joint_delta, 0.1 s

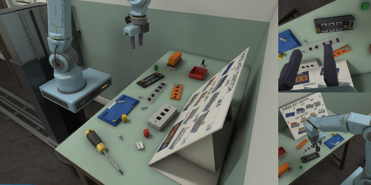R joints -21 8 3 107 -22 77 12, 431 164 201, 0 0 -100, 17 99 0, 40. Torso joints 437. Camera 856 -500 513, -44 67 -61, 84 54 -2

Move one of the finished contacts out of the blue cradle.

R539504468547527437524500
